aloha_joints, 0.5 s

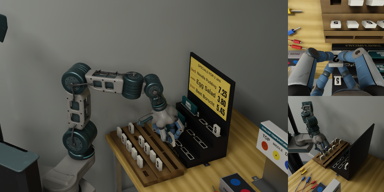R joints -6 83 -5 104 -28 63 -59, 393 -313 179, 26 -20 -94, 96 17 23, 20, tips 0 -20 156, 20 0 156, 0 18 156, -18 0 156. Torso joints 537. Base. Camera -805 -851 1101, 76 42 -49, 49 -87 0
[-0.100, 1.448, -0.089, 1.817, -0.493, 1.102, -1.024, 0.12, 0.000, -0.020, 0.156, 0.020, 0.000, 0.156, 0.000, 0.018, 0.156, -0.018, 0.000, 0.156, 0.537, 0.000, 0.000, 0.000]

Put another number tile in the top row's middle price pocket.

[-0.041, 1.063, 0.247, 1.424, -0.306, 1.107, -0.872, 0.03, 0.000, -0.015, 0.154, 0.012, 0.000, 0.152, 0.000, 0.010, 0.152, -0.011, 0.000, 0.153, 0.537, 0.000, 0.000, 0.000]
